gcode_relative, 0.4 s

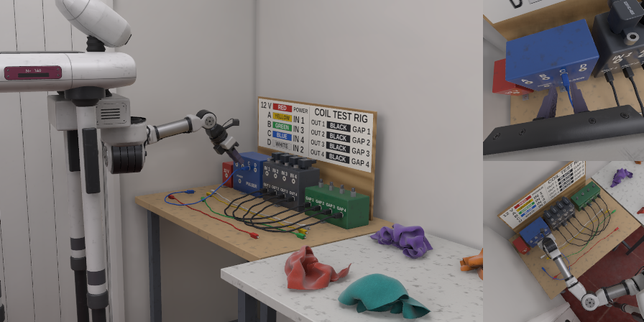R 781 432 145, 63 11 -77, 17 -99 0, 26. Base. Camera -156 -1826 617, 38 90 -19, 92 -39 0

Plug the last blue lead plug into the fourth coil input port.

G91 G1 X-70.1 Y20.2 Z7.8 A0.3 B-0.1 C-14.5 S25.8
